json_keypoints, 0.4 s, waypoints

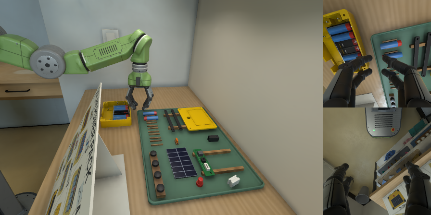R 378 -90 962, 0 0 -100, 0 100 0, 126, tips 18 -74 147, 18 74 147, -18 74 147, -18 -74 147. L 397 564 877, 3 -6 -100, 87 50 -1, 22, tips 19 19 147, 18 -19 147, -18 -19 147, -18 19 147. Base. Camera 815 51 1237, -45 75 -49, 84 54 5
{"right": {"points": [377.8, -90.4, 1082.2, 377.7, -163.5, 962.2, 377.7, -17.4, 962.1], "thumb": [18.4, -73.8, 146.7], "index": [18.4, 73.6, 146.7], "middle": [-18.4, 73.6, 146.7], "ring": [-18.4, -73.6, 146.7]}, "left": {"points": [393.5, 571.9, 996.6, 415.3, 574.8, 876.8, 378.7, 553.8, 877.0], "thumb": [18.5, 19.3, 146.5], "index": [18.4, -18.8, 146.9], "middle": [-18.4, -19.2, 146.9], "ring": [-18.4, 19.0, 146.8]}, "base": [0.0, 0.0, 0.000]}

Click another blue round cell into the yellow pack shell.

{"right": {"points": [377.5, -90.7, 1082.1, 377.5, -163.7, 962.1, 377.5, -17.6, 962.1]}, "left": {"points": [426.5, 593.2, 987.6, 445.1, 577.8, 868.2, 403.9, 585.1, 868.2], "thumb": [18.5, 18.9, 147.0], "index": [18.4, -18.9, 146.9], "middle": [-18.4, -18.8, 147.0], "ring": [-18.4, 19.2, 146.8]}, "base": [0.1, 0.0, 0.000]}
